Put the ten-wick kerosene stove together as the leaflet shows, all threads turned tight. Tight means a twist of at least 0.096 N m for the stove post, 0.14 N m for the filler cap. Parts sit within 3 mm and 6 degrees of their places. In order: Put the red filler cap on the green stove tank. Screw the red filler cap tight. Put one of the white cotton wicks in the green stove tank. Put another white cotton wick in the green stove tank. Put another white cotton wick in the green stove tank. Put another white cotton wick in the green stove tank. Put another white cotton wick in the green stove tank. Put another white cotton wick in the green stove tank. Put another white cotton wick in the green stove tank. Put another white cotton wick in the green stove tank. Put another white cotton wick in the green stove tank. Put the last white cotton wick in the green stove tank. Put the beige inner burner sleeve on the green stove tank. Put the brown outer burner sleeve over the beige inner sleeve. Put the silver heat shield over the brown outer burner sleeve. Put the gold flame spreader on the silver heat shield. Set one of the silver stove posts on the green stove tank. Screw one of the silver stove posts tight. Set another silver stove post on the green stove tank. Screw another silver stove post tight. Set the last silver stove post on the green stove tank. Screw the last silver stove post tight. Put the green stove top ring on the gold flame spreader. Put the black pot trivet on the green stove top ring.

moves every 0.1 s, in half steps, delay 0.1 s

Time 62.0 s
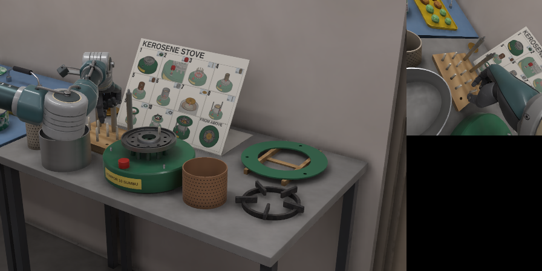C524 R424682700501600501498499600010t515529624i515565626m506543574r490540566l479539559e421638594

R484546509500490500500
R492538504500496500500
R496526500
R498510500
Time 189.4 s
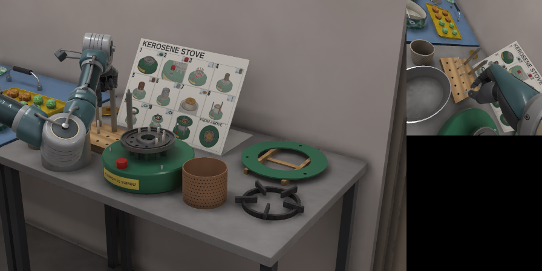C524 R430664687499600503491497600000t515538625i516557626m507544566r490541559l478541554e419650588

R565476434502488500500e496472458
R563480436500488500500e495478468
R558486440500488500500
R554492442500490500500
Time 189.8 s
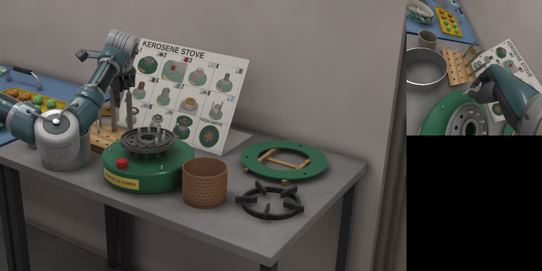C524 R444659673499600505483495598000t515538625i516557626m507544566r490541559l478541554e418644580

R546508454500492500500
R533520465500494500500
R515528483
R502526494
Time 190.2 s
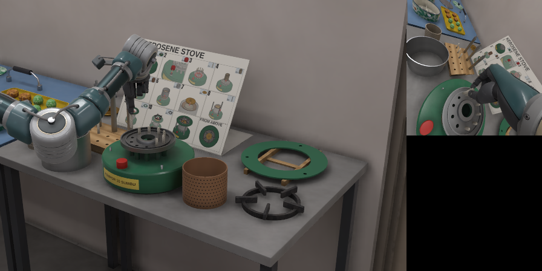C524 R452663665498600506478494597000t515538625i516557626m507544566r490541559l478541554e417643577

R498518500
hold
hold
hold
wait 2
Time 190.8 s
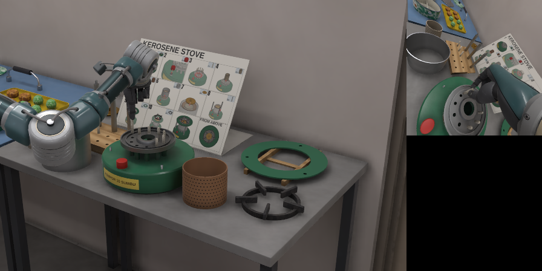C524 R452665665498600505479495598000t515538625i516557626m507544566r490541559l478541554e417644577

R496504496498500500500
R496506494
R498508494
R498508498
R498506500
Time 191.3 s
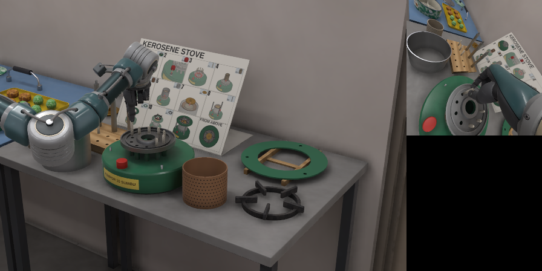C524 R452666664498600504479495598000t515538625i516557626m507544566r490541559l478541554e416644576

R498506500
R498506500
R498508500
R498508500
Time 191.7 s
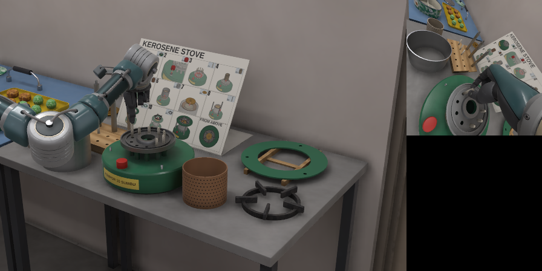C524 R452668664498600504479495598000t515538625i516557626m507544566r490541559l478541554e416645576

R498510500
R496510500
R496510500
R498512500
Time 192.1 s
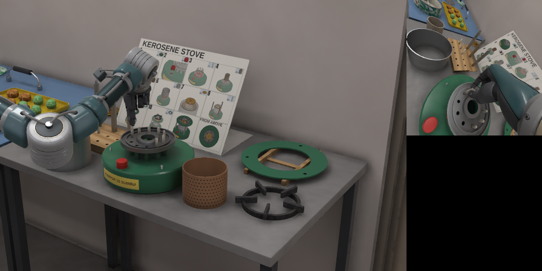C524 R452670664498600504479495598000t515538625i516557626m507544566r490541559l478541554e415645575

R498512500
R498512500
R498510500
R498512500
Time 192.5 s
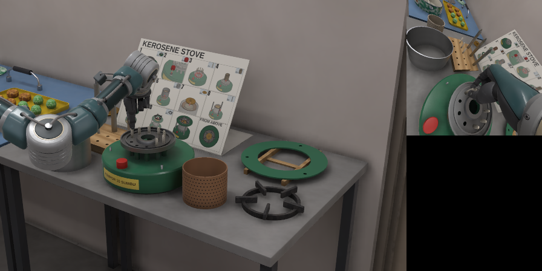C524 R452672664498600504479495598000t515538625i516557626m507544566r490541559l478541554e415646575

R498512500
R498512500
R498512500
R496512500
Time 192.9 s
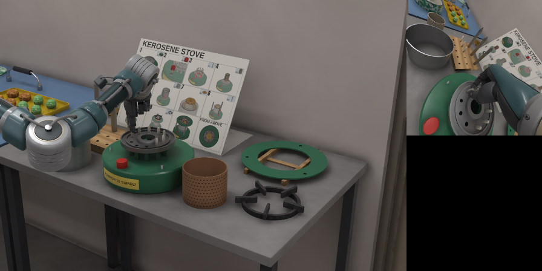C524 R452675664498600504479495598000t515538625i516557626m507544566r490541559l478541554e415647575

R496510500
R498508500
R498508500
hold
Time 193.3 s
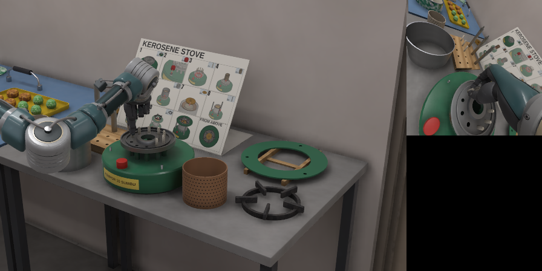C524 R452677663498600504479495598000t515538625i516557626m507544566r490541559l478541554e414648575

hold
hold
Rt500503499i500497499
R498502500t501500500i500499500
Rt500499500i500501500
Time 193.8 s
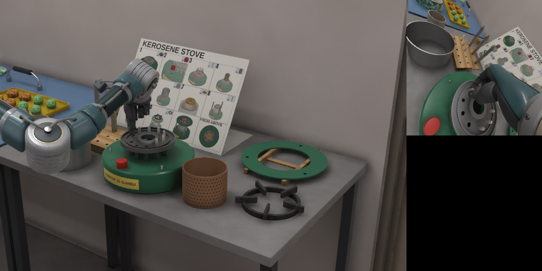C524 R452677663498600504479495598000t515537625i516557626m507544566r490541559l478541554e414648575

R498500500t500498500i500502500
R498486500t500498500i500502500
R496472502t500497500i500503500
R490466512498504500500t500493500i499506500m500500502r500500502l500500502
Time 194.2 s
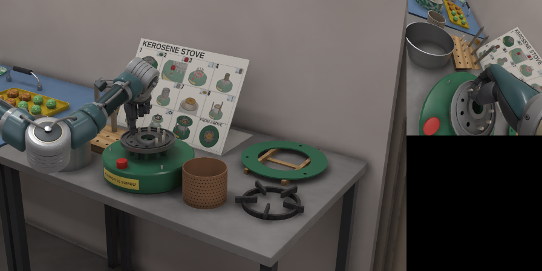C524 R452674664498600504479495598002t515535625i516559626m507544566r490541559l478541554e415647575

R481470525498508500500m500500505r500498503l501498503
R468484547498518500500r500498503
R457500566500526500500t500499500m499500505r500500502l500499504
R449512580500530498500r500500502
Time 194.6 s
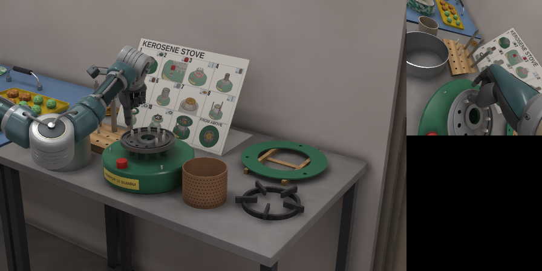C524 R446670673498600503491497600010t515529625i515565626m507544571r491539563l479539557e416648579

R445522586498532498500l500500502
R442528590498534500500m500500501r500500502
R445530588500534500500m500500501
R447530584500532500500
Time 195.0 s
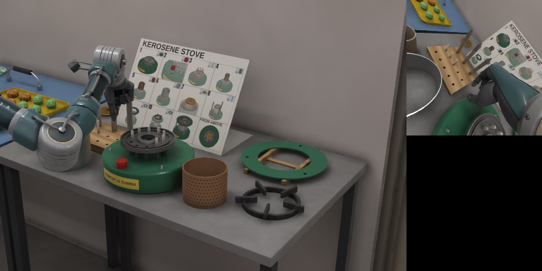C524 R435675692499600501515499599010t515529625i515565626m506543574r491539565l479539559e417656592

R449530580500532500500r500501501
R453530576500530500500
R455528570500526498500
R460528560500524498500
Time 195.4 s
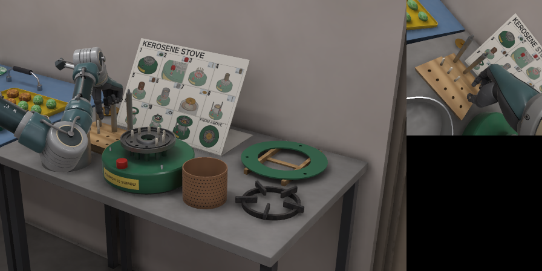C524 R425682709499600500536500593010t515529625i515565626m506543574r491540566l479539559e415664609

R466528551500520500500
R479530535500514500500
R487530518
R494530504500502500500
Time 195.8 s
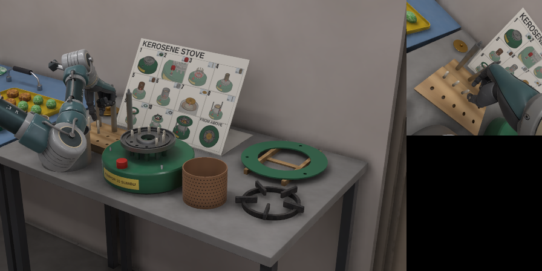C524 R420688717500600500545500589010t515529625i515565626m506543574r491540566l479539559e412669617

R496528500
R498518500
hold
hold
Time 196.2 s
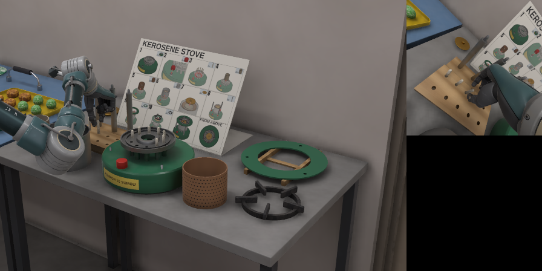C524 R420691717499600500546500589010t515529625i515565626m506543574r491540566l479539559e411671616

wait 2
Rt500507500i501493500
hold
Rt500507499i501493499
Rt500506499i501493499
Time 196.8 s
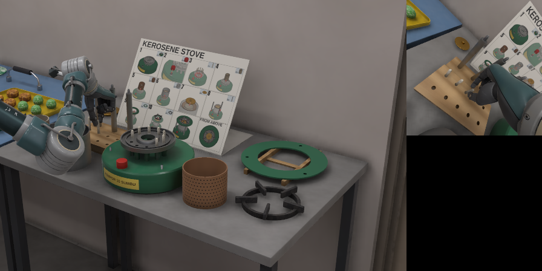C524 R420691717499600500546500589000t515536625i516558626m506544574r491540566l479539559e411671616

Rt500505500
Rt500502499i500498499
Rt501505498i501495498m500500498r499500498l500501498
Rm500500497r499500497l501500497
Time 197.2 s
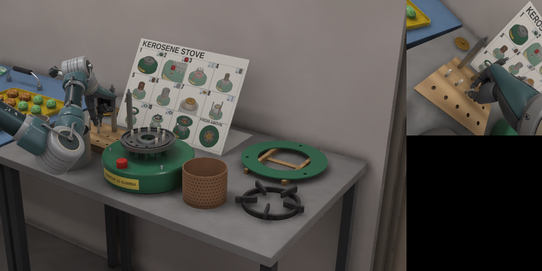C524 R420691717499600500546500589000t515537624i516556625m506544574r490540565l479539559e411670616

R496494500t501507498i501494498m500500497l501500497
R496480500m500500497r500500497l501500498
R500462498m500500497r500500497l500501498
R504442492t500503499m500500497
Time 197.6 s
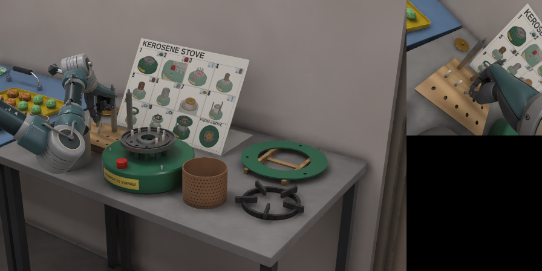C524 R420687717499600500546500589000t516541623i517553624m506544570r490540561l479539555e412669617

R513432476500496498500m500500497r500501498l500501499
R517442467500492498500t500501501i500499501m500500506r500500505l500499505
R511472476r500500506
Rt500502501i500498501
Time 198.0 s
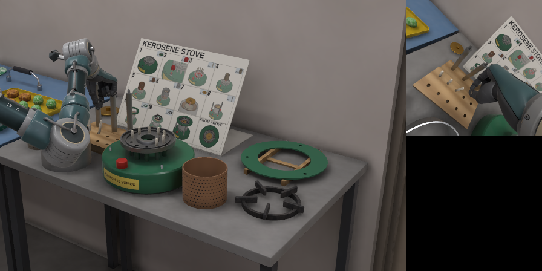C524 R423676712500600500543500590000t515540624i517554626m506543573r490540565l478539558e415664614

Rt500503499i500497499m500500501r500500501
R498498500500502500500t500504498i500496498m500500499r500500499l501500499
R496492502500510500500t500498499i500503499r500500499l501500499
R496488504500518500500t500488500i499512500m500500501r500500501l501500500
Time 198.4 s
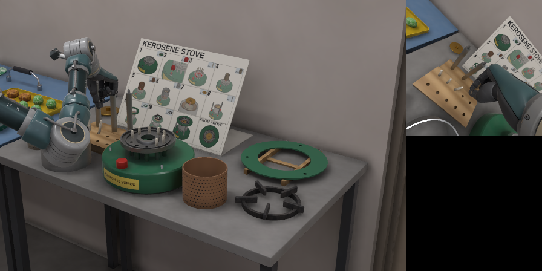C524 R423675712500600500545500589000t515541624i516553625m506544573r490540565l479539559e415664615

R494492506500528500500t500483500i499517500m500500501r500500501l500500501
R494496506500534500500
R494498508500538498500t500492500
R494500508500538498500
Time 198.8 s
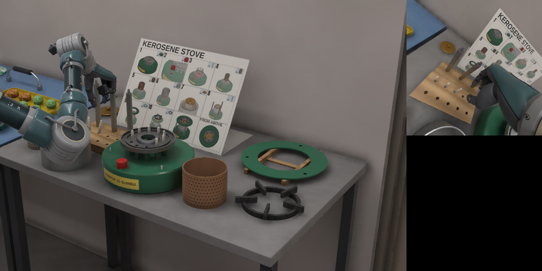C524 R422674713500600500565500576017t515524624i516570625m506544575r490540566l479539560e414665621

R494504508500538500500
R496506508500538500500
R494510508500536500500
R494518508500536500500
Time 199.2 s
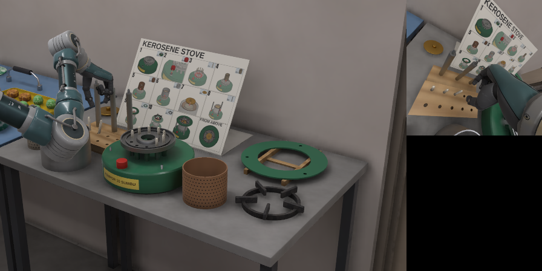C524 R421675715500600500583500555019t515523624i516570625m506544575r490540566l479539560e411667628

R494532506500532500500
R496542506500524498500
R496540502500512498500
R496530500500504500500
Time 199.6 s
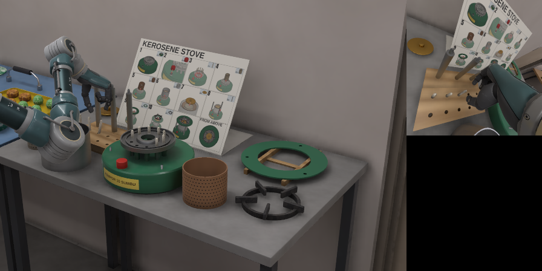C524 R421683716500600500592500539019t515523624i516570625m506544575r490540566l479539560e408671631

R498516500
hold
hold
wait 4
R496508500
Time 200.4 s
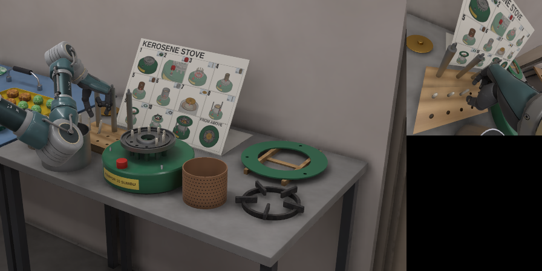C524 R421684716500600500592500539019t515523624i516570625m506544575r490540566l479539560e407672631

R496518500
R496526498
R496528498
R496524500
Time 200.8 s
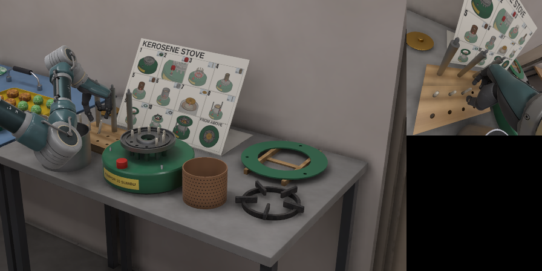C524 R420689716500600500592500539019t515523624i516570625m506544574r490540566l479539560e406674629

R496520500
hold
hold
hold
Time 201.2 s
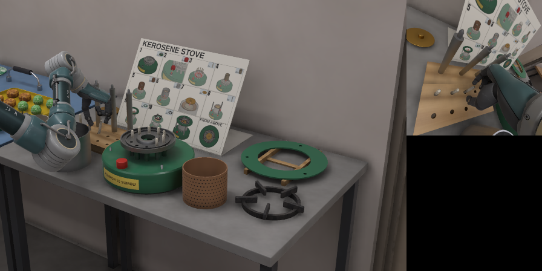C524 R420692716500600500592500539019t515523624i516570625m506544575r490540566l479539560e406674628

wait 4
Rt500505500i499496500
hold
Rt500505500i500496500
Rt500504500i500496500
Rt500504500i500496500
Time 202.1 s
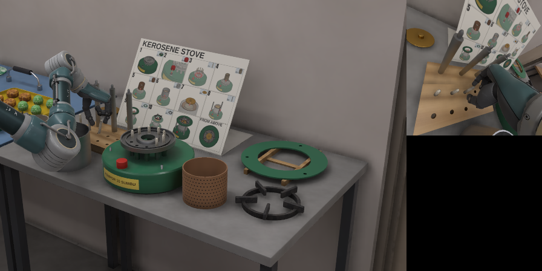C524 R420692716500600500592500539012t515528624i515566625m506544574r490540566l479539560e406674628

Rt500504500i500496500
Rt500504500i501495500
Rt500504500i501495500
Rt500504500i501495500
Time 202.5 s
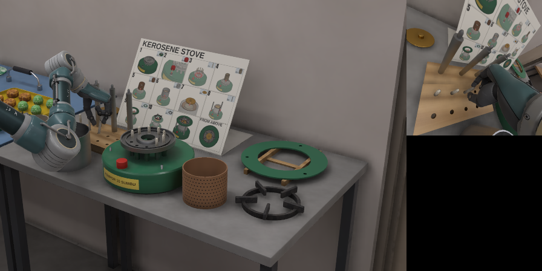C524 R420692716500600500592500539004t515533624i516561625m506544574r490540566l479539560e406674628

Rt500504500i500495500
Rt500504500i500495500
hold
Rt500504498i501496498m500500499r500500499l500500499
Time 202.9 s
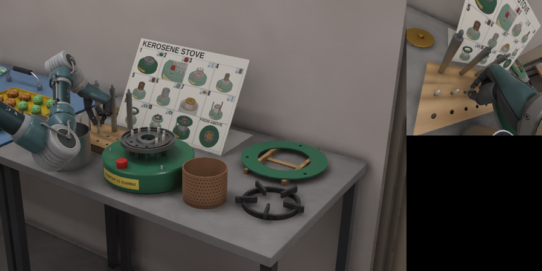C524 R420692716500600500592500539000t515536625i516556626m506544574r490540566l479539560e406674628

Rt500506498i501495498m500500497r500500497l501500497
Rt500507498i501494498
Rm500500497r500500497l501500497
Ri501493498m500500497r500500497
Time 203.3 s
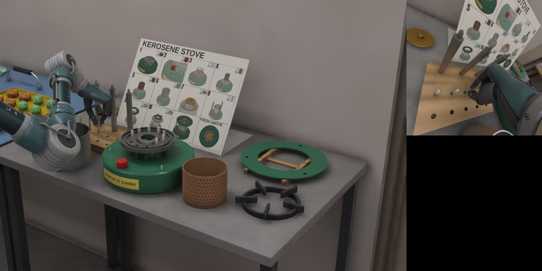C524 R420692716500600500592500539000t515537624i516556626m506544572r490540563l479539557e406674628

Rt501506498m500500497l500501498
hold
Rm500500497r500501498l500501499
hold
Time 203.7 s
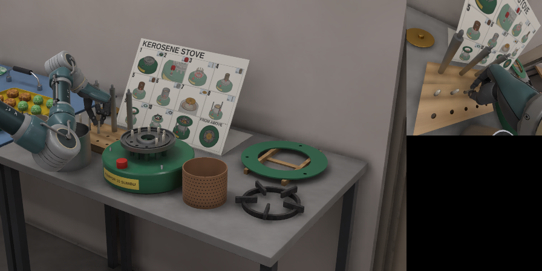C524 R420692716500600500592500539000t515537624i516556626m506544568r490540561l479540555e406674628

R498492500
R498478500
R498458498e514480513
R500440496498500498500e517472519
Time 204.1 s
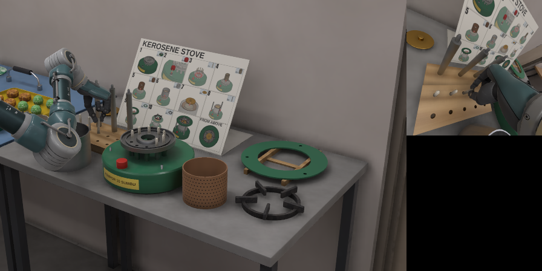C524 R420687716500600500592500539000t515537624i516555626m506544567r490541560l479540554e407673630

R509428484498504498500e519470515
R519426467498508500500e522470501
R530432445498512498500e527470483
R539442431498514498500e542452458
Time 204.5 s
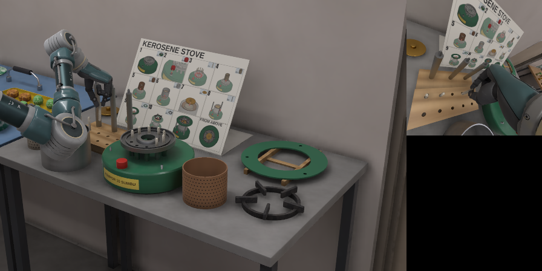C524 R425671709501600499594499534000t515537624i516555626m506544567r490541560l479540554e412666630

R545454424496518498500e555430432
R549460418496518498500e551422422
R549466418496518498500e537434419
R549470416498518498500e523446421
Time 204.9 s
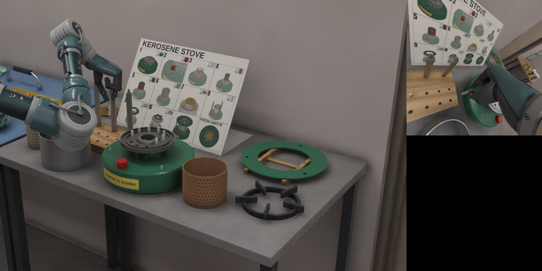C524 R436662692502600497598498521000t515537624i516555626m506544567r490541560l479540554e422652614

R549472416498520498500e517444419
R549476416496520498500e513434416
R549478418496518498500e505436420
R549482420496518498500e497452426
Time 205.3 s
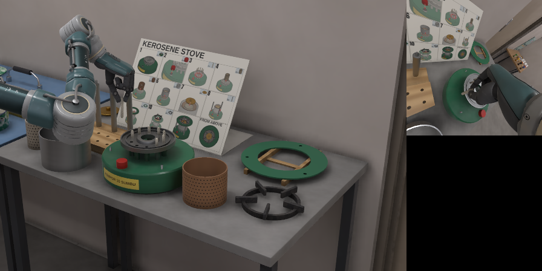C524 R447657674503600495600497507000t515537624i516555626m506544567r490541560l479540554e424639596

R547488422496518498500
R545492426498518498500
R541500430498516498500
R539510435498514498500
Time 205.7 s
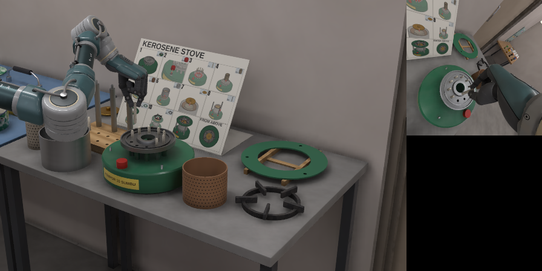C524 R457655657504600492600496494000t515537624i516555626m506544567r490541560l479540554e422632582

R532524445498512498500
R522540461498510498500
R511546478
R502540492
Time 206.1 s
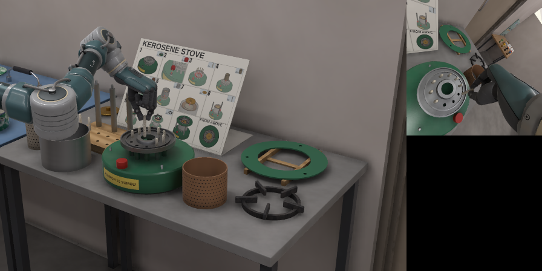C524 R463663648504600491599495487000t515537624i516555626m506544567r490541560l479540554e419628574

R498524498
R498510500
hold
hold
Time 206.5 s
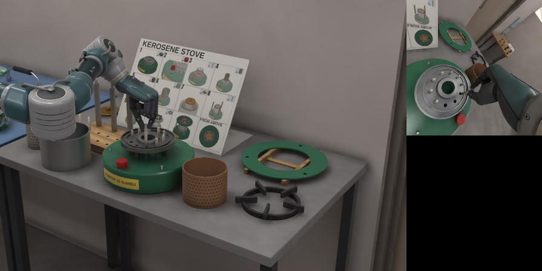C524 R463666648504600491599495487000t515537624i516555626m506544567r490541560l479540554e419627574

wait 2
R496502502
R496506502504500496500
R496508502
R498506500502500498500
R498508502
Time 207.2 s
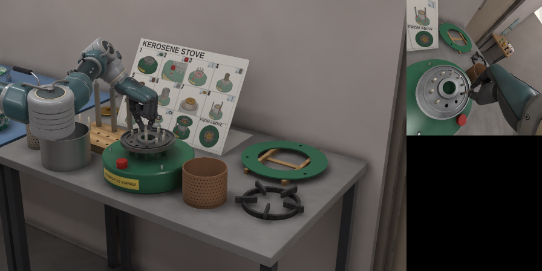C524 R463667648506600493599493487000t515537624i516555626m506544567r490541560l479540554e418627573

R498508500
R498510500
R498510500t502507498i501494498r500501499l500501499
R498510500
